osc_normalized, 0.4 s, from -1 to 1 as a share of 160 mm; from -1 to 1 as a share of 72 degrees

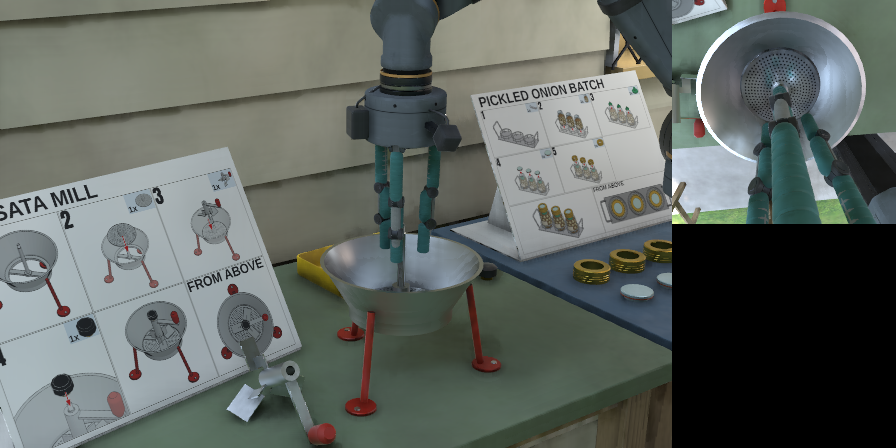R 397 406 179, 0 1 -100, 65 -76 -1, 42. Base. Camera -533 1088 616, 80 -50 -34, -53 -85 0

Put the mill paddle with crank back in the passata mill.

[-0.066, 0.117, 0.344, 0.002, -0.086, -0.007, 0.29, 0.000, 0.000, 0.000]
